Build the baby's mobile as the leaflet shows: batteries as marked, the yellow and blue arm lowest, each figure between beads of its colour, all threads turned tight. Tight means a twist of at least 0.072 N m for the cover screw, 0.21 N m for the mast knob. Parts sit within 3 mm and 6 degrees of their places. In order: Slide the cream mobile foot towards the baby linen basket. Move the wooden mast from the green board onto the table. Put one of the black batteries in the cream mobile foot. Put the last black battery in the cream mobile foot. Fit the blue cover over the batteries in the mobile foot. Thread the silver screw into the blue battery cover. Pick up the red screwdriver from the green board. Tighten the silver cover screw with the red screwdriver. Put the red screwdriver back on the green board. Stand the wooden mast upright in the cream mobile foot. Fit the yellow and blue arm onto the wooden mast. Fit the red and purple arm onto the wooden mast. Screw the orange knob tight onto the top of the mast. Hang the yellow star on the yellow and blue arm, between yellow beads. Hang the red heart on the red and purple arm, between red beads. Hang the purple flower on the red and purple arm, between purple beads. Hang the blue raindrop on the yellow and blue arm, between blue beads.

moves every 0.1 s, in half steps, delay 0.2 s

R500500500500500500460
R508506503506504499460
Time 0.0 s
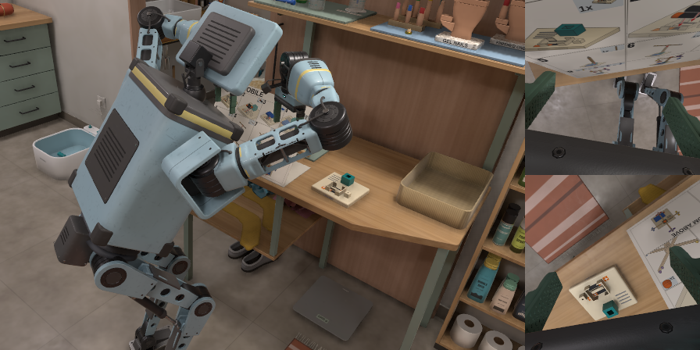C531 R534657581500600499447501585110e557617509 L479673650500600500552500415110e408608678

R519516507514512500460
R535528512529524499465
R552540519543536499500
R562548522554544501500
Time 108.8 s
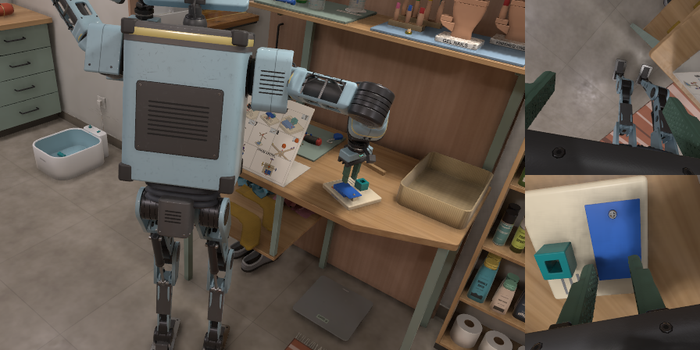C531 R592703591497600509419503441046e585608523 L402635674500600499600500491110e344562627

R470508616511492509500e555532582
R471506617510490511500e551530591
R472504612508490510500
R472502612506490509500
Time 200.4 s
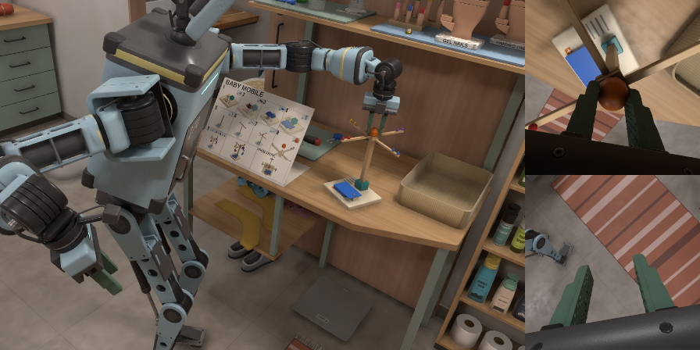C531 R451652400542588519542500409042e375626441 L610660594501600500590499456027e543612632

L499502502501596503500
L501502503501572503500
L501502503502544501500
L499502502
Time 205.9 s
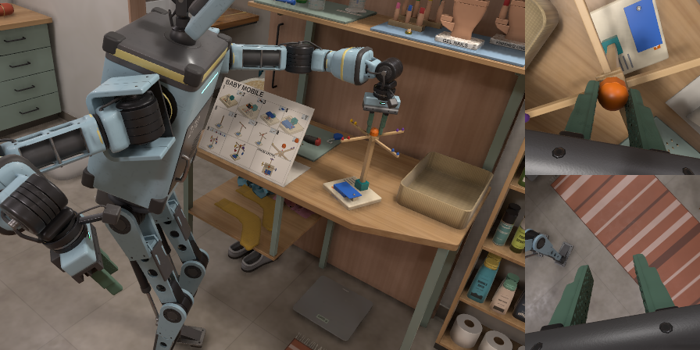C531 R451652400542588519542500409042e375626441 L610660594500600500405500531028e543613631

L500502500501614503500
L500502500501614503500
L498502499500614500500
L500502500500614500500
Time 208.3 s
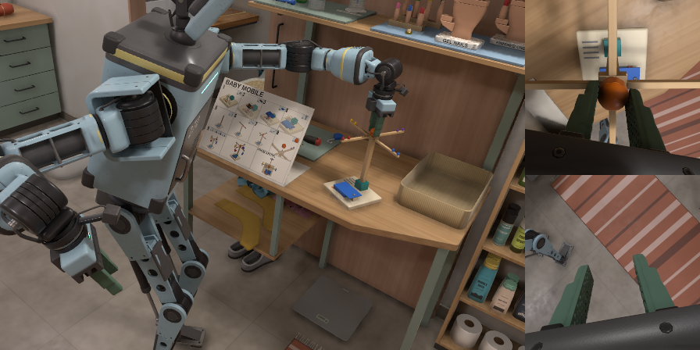C531 R451652400542588519542500409042e375626441 L610660594501600500523499403028e543612631

L500500500
hold
L500498500502496501500
L500498500502480501500
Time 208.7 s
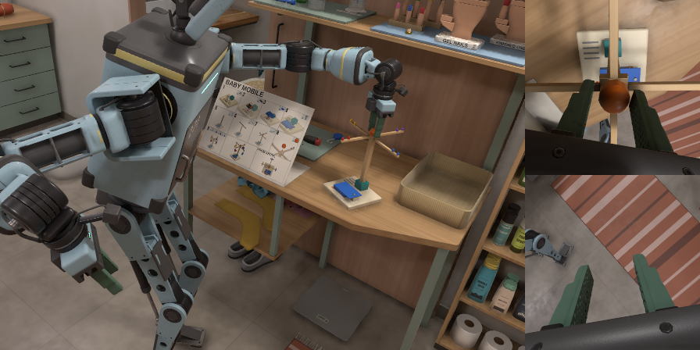C531 R451652400542588519542500409042e375626441 L610661594501600499523499403037e543612632

L500498500500460500500
L500500500500430500500
L500500500500406500500
L499500497500392500500
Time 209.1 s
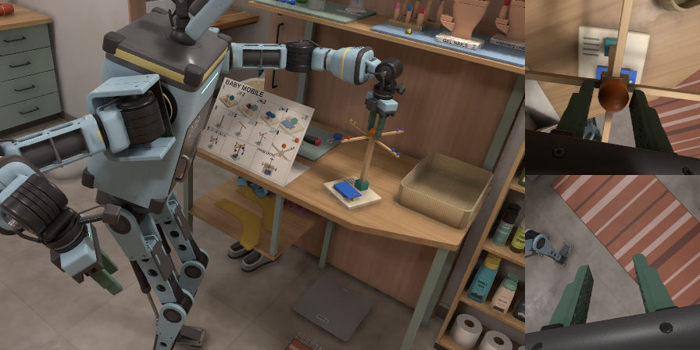C531 R451652400542588519542500409042e375626441 L610660594500600500543500410037e543612631

L501500498500388500500
L500500500500386500500
L500500500501386498500
L500502500503386499500
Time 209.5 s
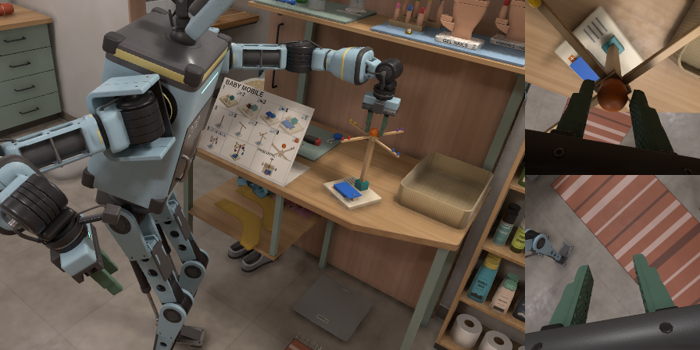C531 R451652400542588519542500409042e375626441 L610660594500600500598500478037e543612631

L500502500500386500500
L500500500500386500500
L502500501500386500500
L501500498500386500500
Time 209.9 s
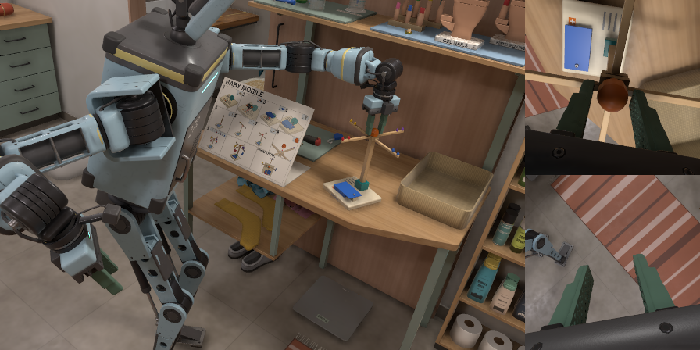C531 R451652400542588519542500409042e375626441 L610660594500600500581500559037e543613631

L500500500500386500500
L500500500500386500500
L499502502502386501500
L500502500502386501500
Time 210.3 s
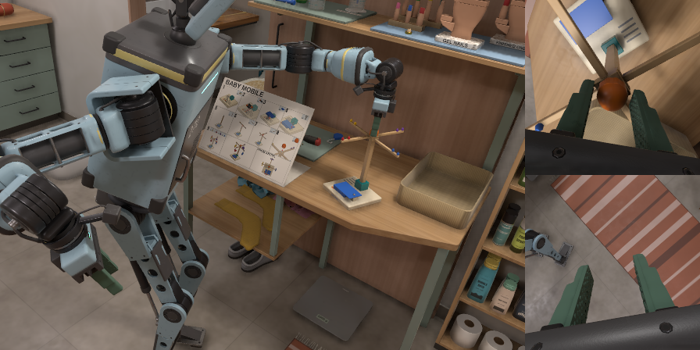C531 R451652400542588519542500409042e375626441 L610660594500600500519500598037e543613630

L500500500501386498500
L500500500501386498500
L501500503500386500500e501494503
L500500500500386500500
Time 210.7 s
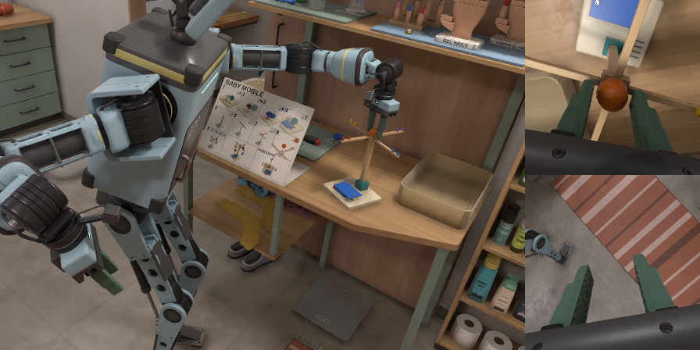C531 R451652400542588519542500409042e375626441 L610660594500600500431500572037e543614631

L500498500500386500500
L500500500500388500500
L499500502502394501500
L500500500502416501500
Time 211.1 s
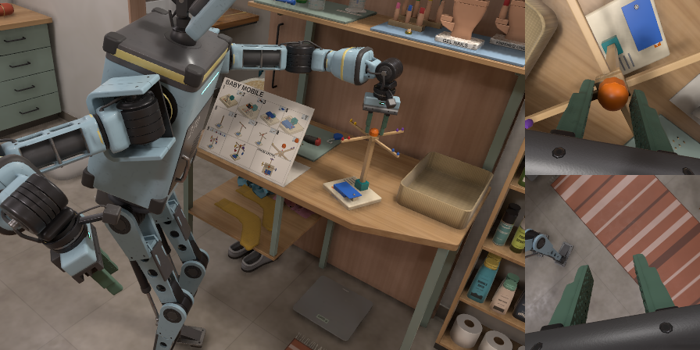C531 R451652400542588519542500409042e375626441 L610660594500600500400500497037e543613631

L499500497500444500500
L498502499500470500500
L499502502500490500463
hold
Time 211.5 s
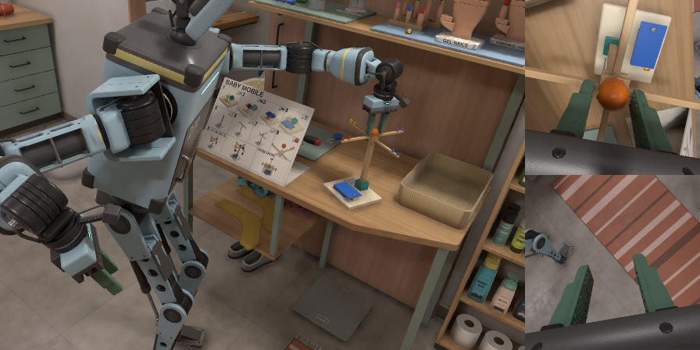C531 R451652400542588519542500409042e375626441 L610660594500600500411500454037e543613631

hold
hold
L500500500500504500500
L500500500500520500500
L500500500500540500500
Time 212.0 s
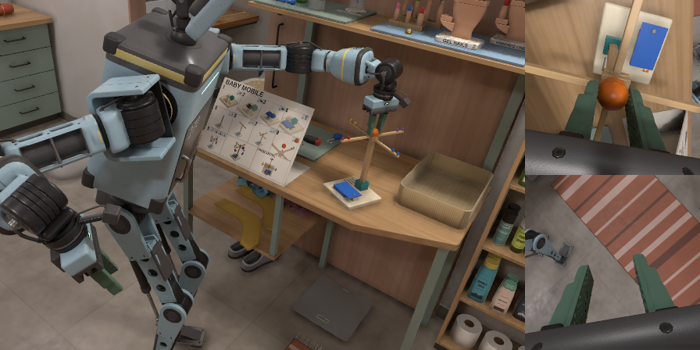C531 R451652400542588519542500409042e375626441 L610660594500600500412500452029e543613631

L500500500500570500500
L500502500499594502500
L501502498499606502500
L501502498499610502500
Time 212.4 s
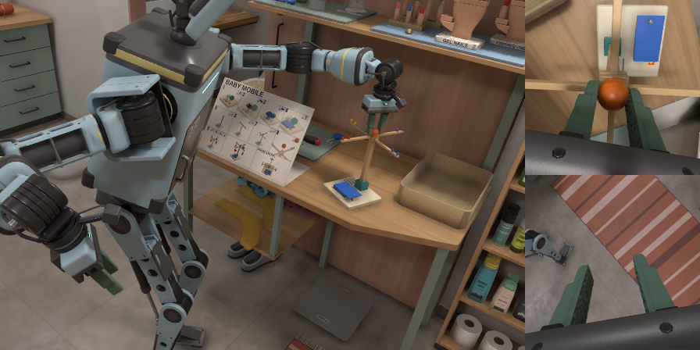C531 R451652400542588519542500409042e375626441 L610660594500600500400500490029e543613631

L500502500499610502500
L500502500499610502500
L500502500499612502500
L498502499499612502500
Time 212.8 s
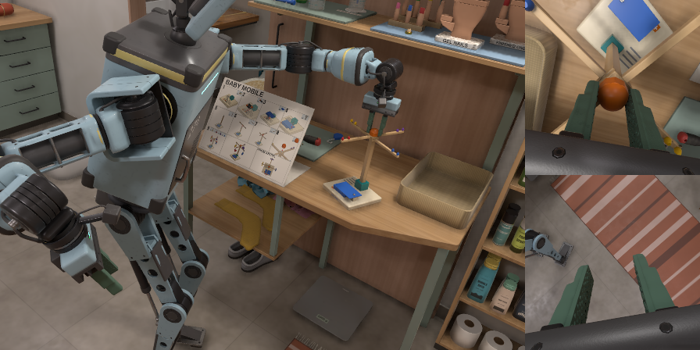C531 R451652400542588519542500409042e375626441 L610660594500600500418500557029e543613630

L498502499500612500500
L499502502500610500500
L499502502499610502500
L500502500499612502500
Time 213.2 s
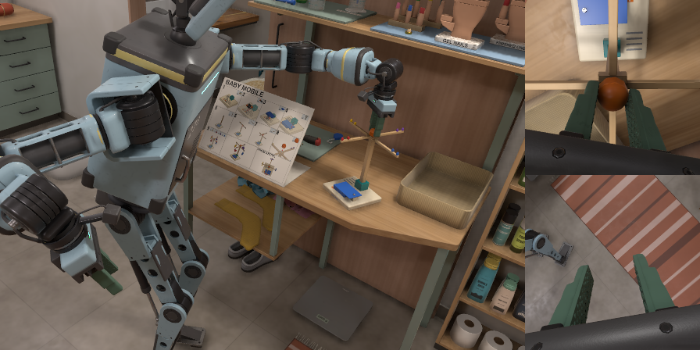C531 R451652400542588519542500409042e375626441 L610660594500600500498500600029e543613631

L500502500500612500500
L500504500500610500500
L499504502499598502500
L499506502499586502500
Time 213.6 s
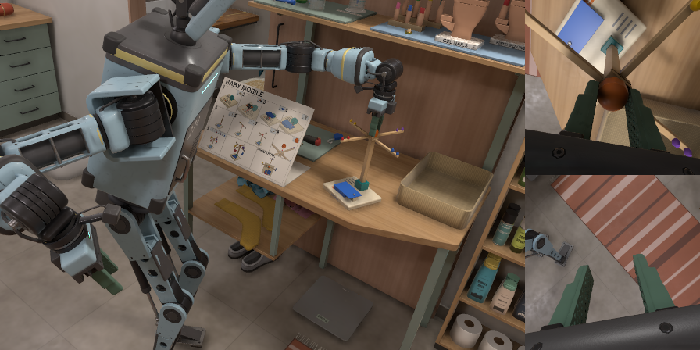C531 R451652400542588519542500409042e375626441 L610661594500600500572499569029e543613631

L499508502499574502500
L500508500499562502500
L500508500500556500500
L500510500500556500500
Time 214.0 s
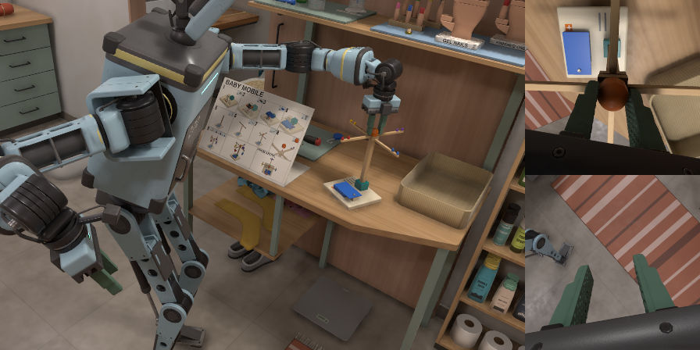C531 R451652400543588519542500409042e375626441 L610661594501600500599499515029e543613631

L499510502499556502500
L499510502501556503500
L499510502501556503500
L499510502502556501500
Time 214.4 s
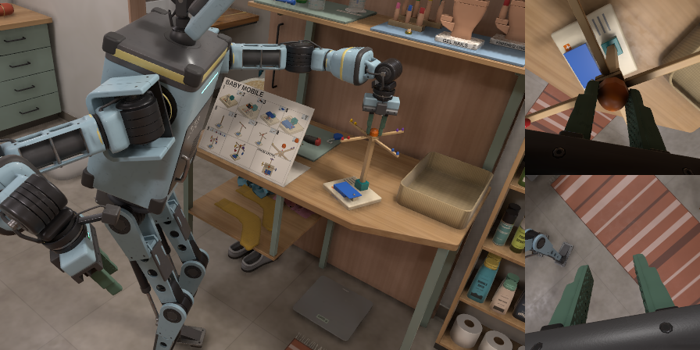C531 R451652400542588519542500409042e375626441 L610661594501600500597499474029e543612631

L501510503500556500500
L501510503499554502500
L501510503501544503500
L500508500502530501500
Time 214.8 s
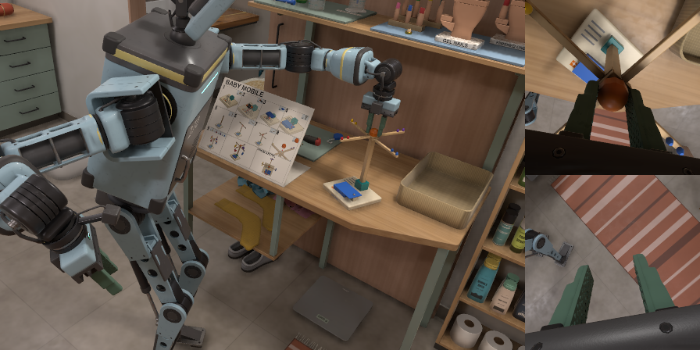C531 R451652400542588519542500409042e375626441 L610661594501600500579499439029e543613631

L500508500502516501500
L499508502500506500500
hold
hold
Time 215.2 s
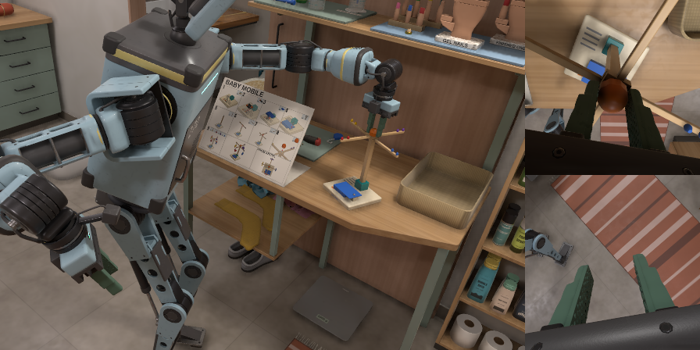C531 R451652400542588519542500409042e375626441 L610661594500600500566500425028e543613631

L502508501502500501510
L502508501502500501509
L500504500
hold
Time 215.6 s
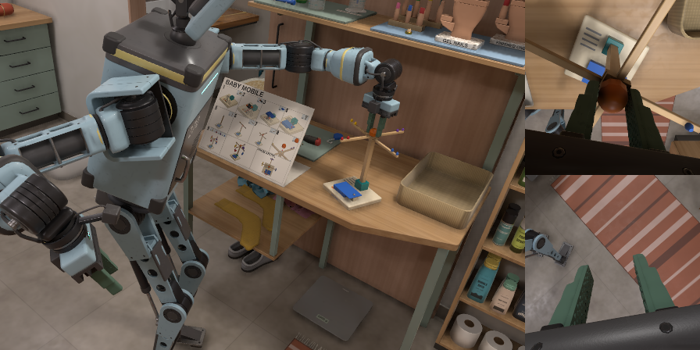C531 R451652400542588519542500409042e375626441 L610662594500600500566500425037e543613631

L500498500498498499500
L500496500500486500500
L500494500500466500500
L500494500500436500500
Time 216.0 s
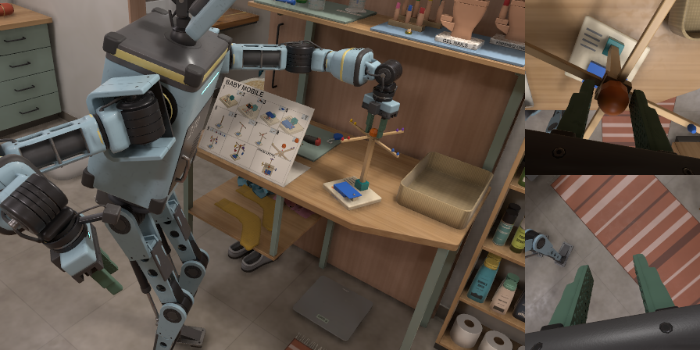C531 R451652400543588519542500409042e375626441 L610662594501600500566500425037e543613631

L500496500500410500500
L500498500500396500500
L501500498500390500500
L500502500500388500500
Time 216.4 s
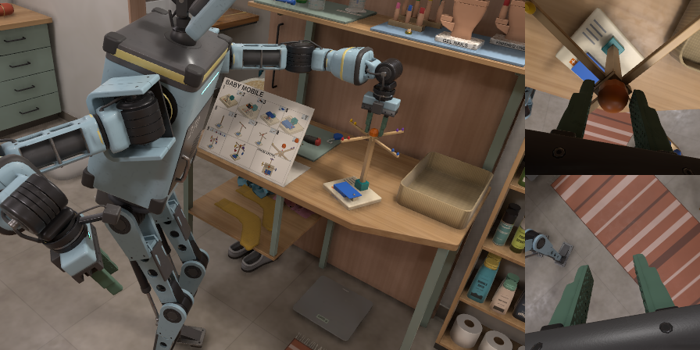C531 R451652400543588519542500409042e375626441 L610660594500600500595500470037e543612631

L500502500500386500500
L500500500500386500500
L500500500502386501500
L500502500502386501500
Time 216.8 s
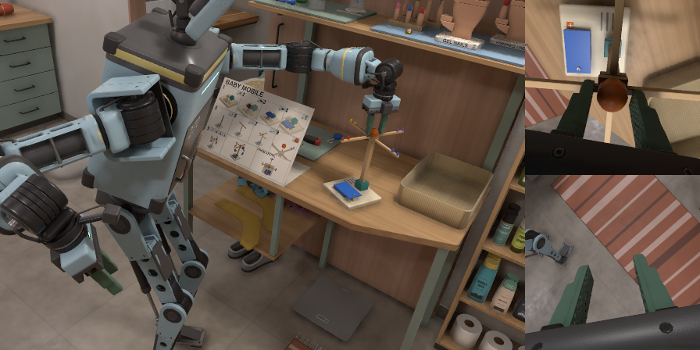C531 R451652400543588519542500409042e375626441 L610660594500600500591500542037e543613631

L502502501501386498500
L502500501501386498500
L500500500500386500500
L498502499500388500500
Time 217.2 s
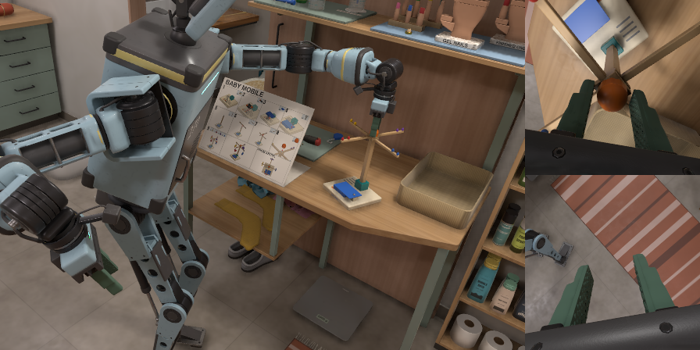C531 R451652400542588519542500409042e375626441 L610660594500600500519500598037e543613631

L500502500500386500500
L500500500500386500500
L500500500502388501500
L499500502502388501500
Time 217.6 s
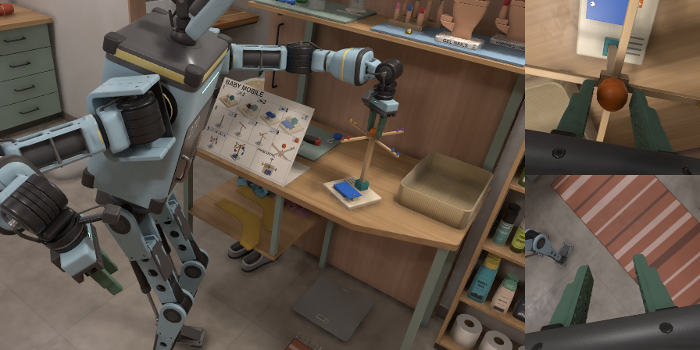C531 R451652400542588519542500409042e375626441 L610660594500600500447500585037e543614631

L500500500500386500500
L499500502500388500500e500496504
L500500500500394500500
L500500500500416500500
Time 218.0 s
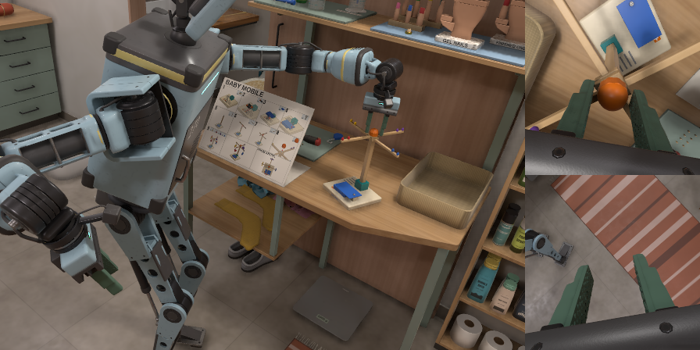C531 R451652400542588519542500409042e375626441 L610660594500600500400500507037e543614631

L500502500500442500500
L500502500500472500500
L500500500500492500463
hold
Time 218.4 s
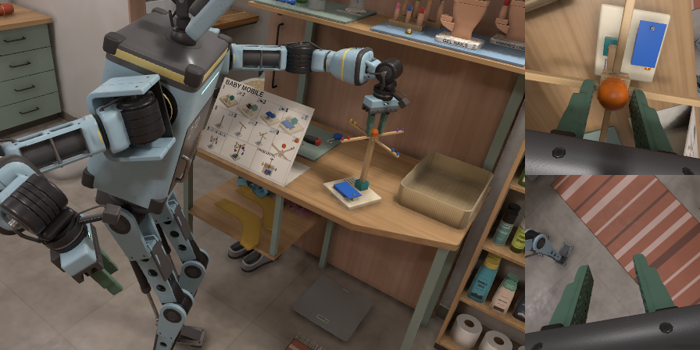C531 R451652400542588519542500409042e375626441 L610660594500600500411500454037e543614631

hold
hold
hold
L500504500500510500500
L500506500500522500500
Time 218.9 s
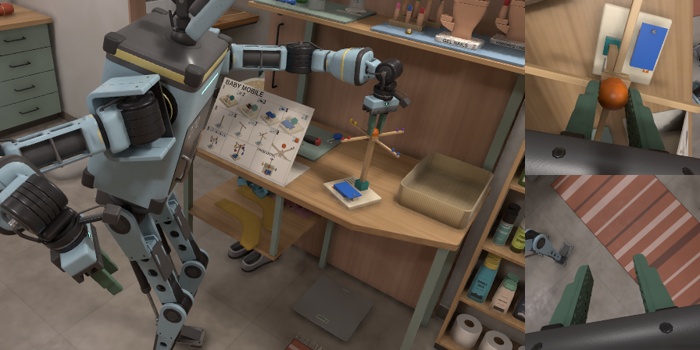C531 R451652400542588519542500409042e375626441 L610661594500600499412500453028e543614631

L500508500500538500500
L500510500500554500500
L500510500500560500500
L500510500502560501500
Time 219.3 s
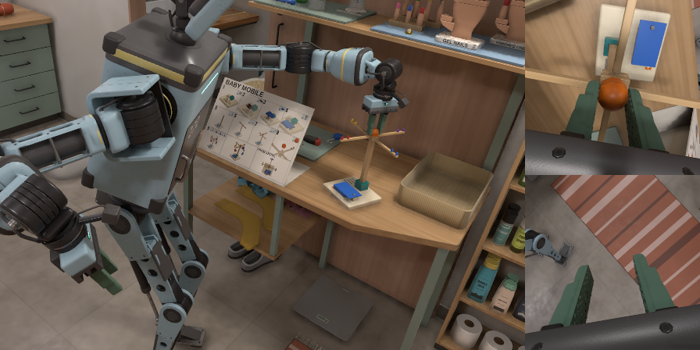C531 R451652400543588519542500409042e375626441 L610661594500600499406500465028e543614631

L500510500502550501500
L500508500500536500500
L500508500500520500500
hold
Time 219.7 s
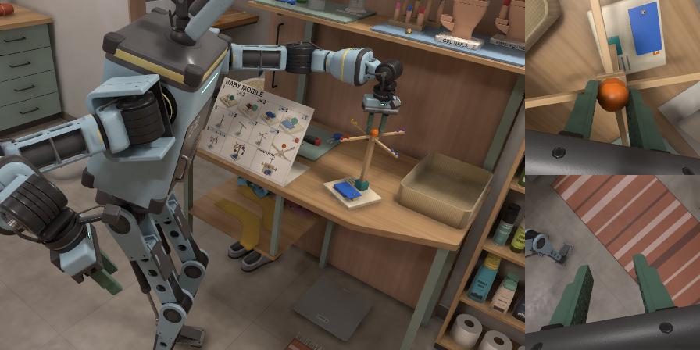C531 R451652400542588519542500409042e375626441 L610661594500600500400500506029e543614631

hold
L500508500499510502500
L500508500499516502500
L500508500500524500500
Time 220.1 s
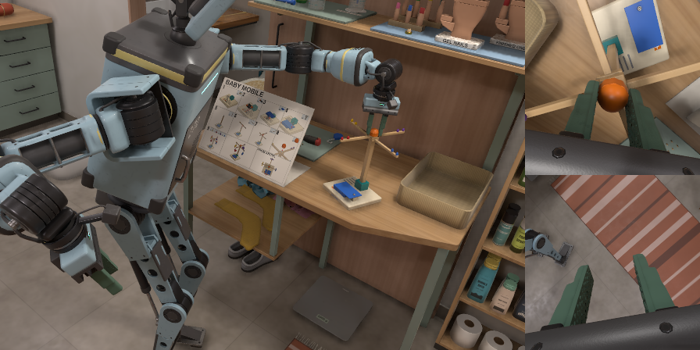C531 R451652400542588519542500409042e375626441 L610661594500600500401500511029e543614631

L500506500502530501500
L500506500502528501500
L500506500500520500500
L499506502500512500500
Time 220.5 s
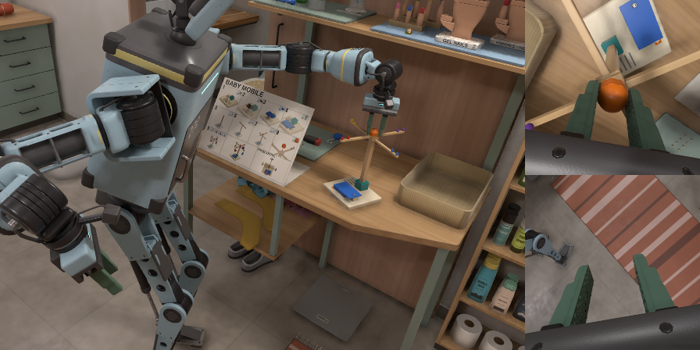C531 R451652400542588519542500409042e375626441 L610661594500600500404500528028e543614631

hold
L500506500
hold
hold
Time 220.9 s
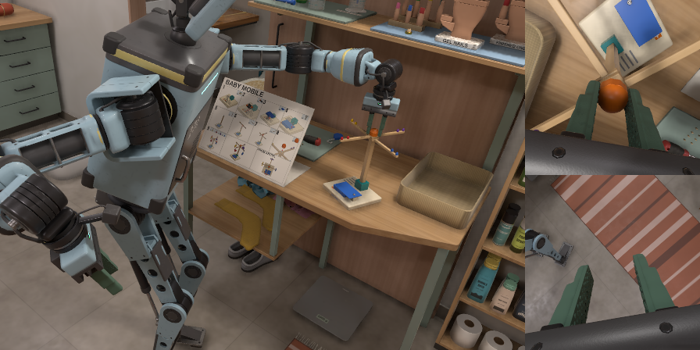C531 R451652400543588519542500409042e375626441 L610661594500600500406500534027e543614631

L500504500500500500500
L500502500500496500500
L500500500499492502500
L500498500500492500500
hold
L500498500500498500500
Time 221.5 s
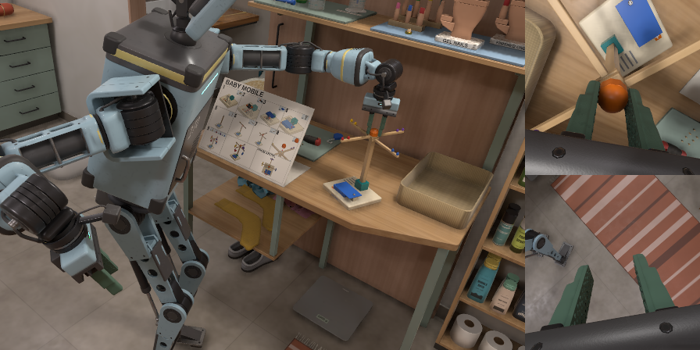C531 R451652400542588519542500409042e375626441 L610661594500600500405500530027e543614631

hold
hold
hold
L500500500500500500515
hold
